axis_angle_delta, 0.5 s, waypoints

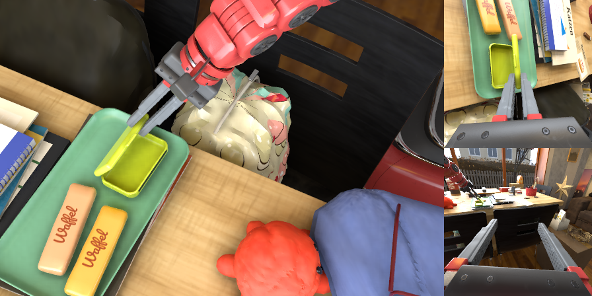R 645 59 179, 44 89 -11, 89 -45 -6, 80. L 601 691 89, 51 37 -78, 85 -8 52, 10. Camera 335 1085 792, 17 -49 -86, -92 -38 3

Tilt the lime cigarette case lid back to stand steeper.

right rotation: 0.67 -0.64 -0.38 0.1
left position: 0.4 -0.1 0.4; rotation: 0.11 0.99 0.00 4.5; gripper: 2.4
